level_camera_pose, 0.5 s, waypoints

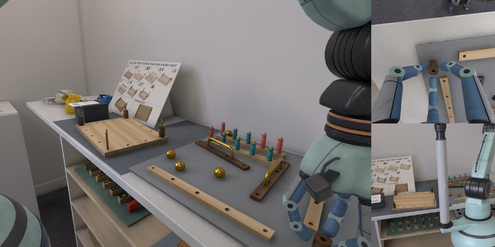R 205 235 239, 0 100 0, -17 0 99, 30, tips 0 -23 146, 20 11 146, -19 11 146. Base. Camera 284, 1 30 96, 100 -3 0
R551559310500600500483500599030t500500500i500500500m500500500 B500500500

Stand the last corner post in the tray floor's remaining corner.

R551560310500600500483500599023t500504501i497498501m503498501
